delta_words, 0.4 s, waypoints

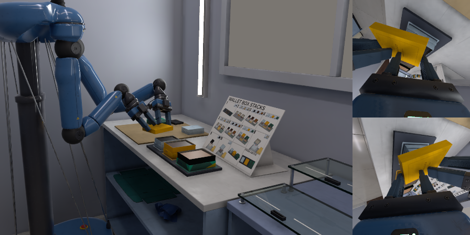R -123 388 1586, 64 76 -8, 54 -37 76, 41. L -60 386 1645, 13 80 -59, 77 29 57, 52. Base. Camera 513, 0 21 98, 100 -1 0

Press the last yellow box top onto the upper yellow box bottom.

R right 24 up 8 near 74 cw 12 close 1 L right 30 up 8 near 91 tipnear 1 cw 12 close 1 B500501500
